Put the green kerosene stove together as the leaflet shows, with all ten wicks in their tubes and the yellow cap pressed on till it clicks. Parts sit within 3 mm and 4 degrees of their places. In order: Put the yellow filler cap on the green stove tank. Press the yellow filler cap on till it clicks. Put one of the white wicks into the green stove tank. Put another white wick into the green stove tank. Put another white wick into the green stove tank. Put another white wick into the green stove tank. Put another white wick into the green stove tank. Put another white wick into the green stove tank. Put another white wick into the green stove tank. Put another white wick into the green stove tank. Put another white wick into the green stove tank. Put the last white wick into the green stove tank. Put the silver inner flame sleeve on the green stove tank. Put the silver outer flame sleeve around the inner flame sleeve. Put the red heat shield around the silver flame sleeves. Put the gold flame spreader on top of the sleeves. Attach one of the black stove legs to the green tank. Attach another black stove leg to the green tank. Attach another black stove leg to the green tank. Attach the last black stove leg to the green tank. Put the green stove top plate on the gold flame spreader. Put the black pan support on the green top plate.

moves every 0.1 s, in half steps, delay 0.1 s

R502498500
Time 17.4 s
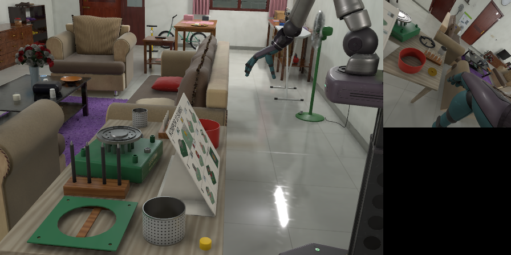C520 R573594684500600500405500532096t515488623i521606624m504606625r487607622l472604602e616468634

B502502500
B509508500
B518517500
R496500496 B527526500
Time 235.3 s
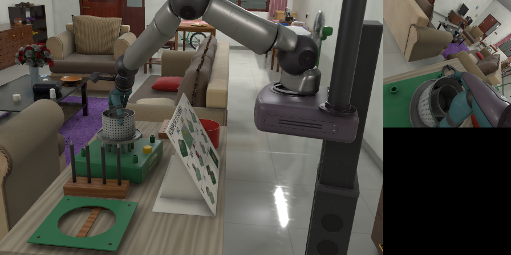C520 R431616592501600499461501592096t515483620i521611620m504610624r488607621l472607600e495510519

hold
R502500500
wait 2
Rt499505501i499496502m501495501r501496501
Rt500501500i500500501m500500501r500500501
R504500502t500498499i500502499m500502499r500502499l500502499
Rt497496498i500503497m500504497r500504498l500504497
Rt501491495i500508493m500511491r500511493l500509493
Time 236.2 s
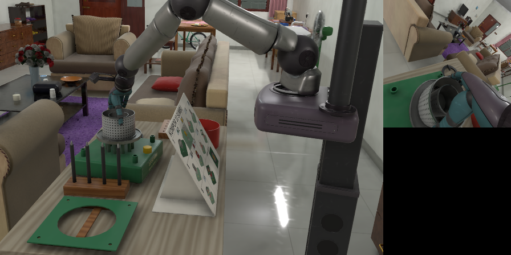C520 R431616592501600499461501592096t515481619i522614619m504613623r487610620l472609599e495510519

Rt500490494i499510492r501509494l500508493
Rt500494496i500505497m500506495r500508494l500507494
Ri500500501m500501499r500505496
Rt500501500
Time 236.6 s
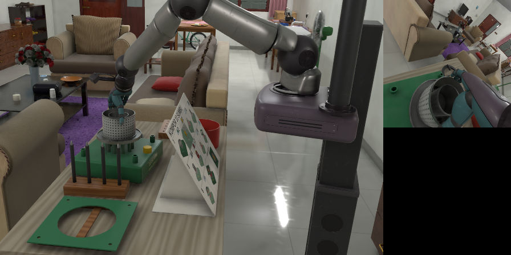C520 R431616592501600499461501592096t515472614i521622613m504622615r488620613l472618591e495510519

hold
R502494502
R502482502
R502468502
R502450500
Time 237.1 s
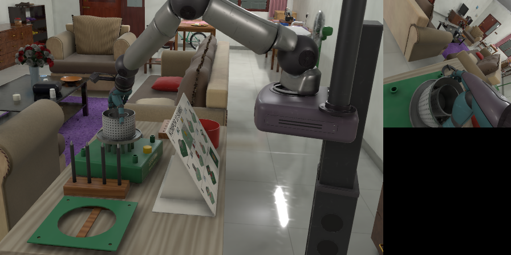C520 R431615592501600499461501592096t515473614i521621614m504622616r488622612l472618591e495509519

R502446500
R504450500
R504464502
R502478502
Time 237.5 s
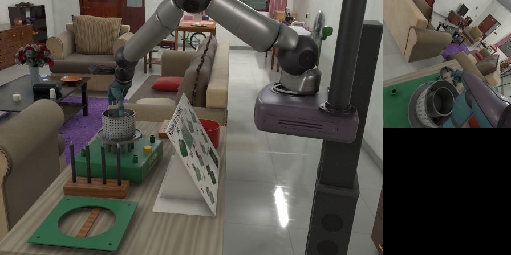C520 R431608592501600499461501592096t515473614i521621614m504622616r488622612l472618591e498505518

hold
hold
hold
hold
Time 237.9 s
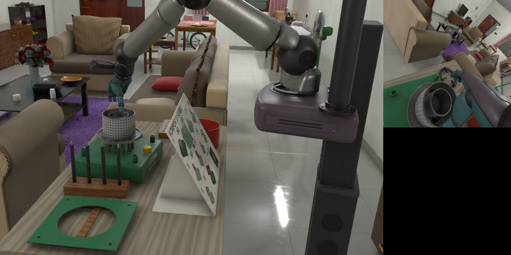C520 R431605592501600499461501592096t515473614i521621614m504622616r488622612l472618591e498503518

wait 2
Rt500501501i500498502m500499501r500498501
Rt500505504i501494506m501495504r499476506l500492507
Rt501510507i502489508m502490507r500437495l503460515
Rt498513507i502487507m502487508r502426468l506429498
Rt501510505m501490506r503448451l507433464
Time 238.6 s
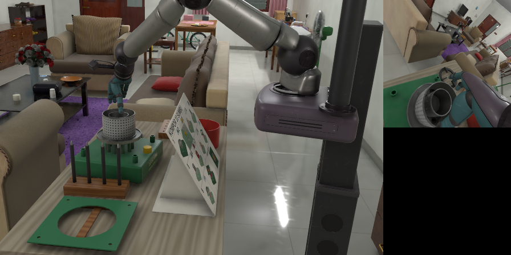C520 R431605592501600499461501592096t515482621i523611622m506612622r488560606l474575606e498503518

Rt500505502r502480461l505464455
Rr501497482
Rl500500490
Rr500500498l500501497
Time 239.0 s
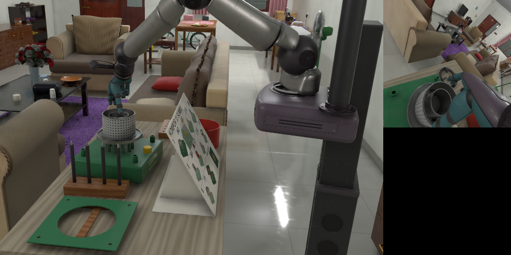C520 R431605592501600499461501592096t515488623i523606624m506607626r490540567l478539562e498503518

Rl500500498
R506492504500498500500t500516502i500484502m500489500
R510478508500496500500t500518502i500483502m500488500
R522472520498490498500t500515501i500486501m500489500
R542478542496482496500t500511500i500490500m500489500
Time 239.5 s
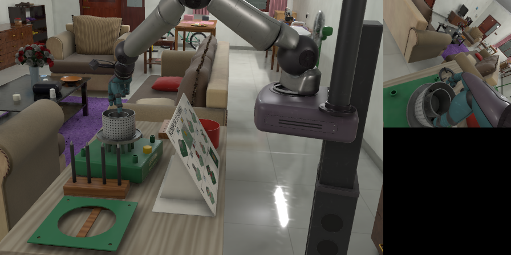C520 R431605592501600499460501592081t515500625i523593626m506598626r490540566l478539559e499502519

R564496564494472492500t500512500i500490500m500488500
R580514582492464490500t500514500i500490500m500488500
R590528590490458488500t500511500i500489500m500488500
R594534594490456490500t500509500i500488500m500488500
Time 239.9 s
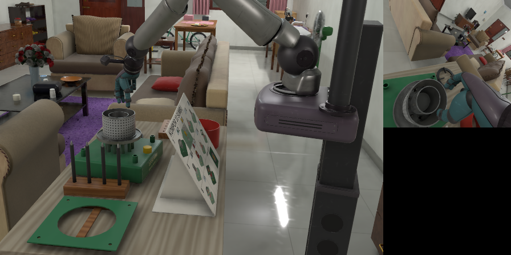C520 R441604602506600497447506585049t515517625i523579626m506582626r490540566l478539559e504492537

R596536594490454490500t500509500i500489500m500487500
R594536594490454490500t500503500m500494500
R594534594490454490500t500504500m500494500
R594534596490454490500t500504499i500497499m500497499
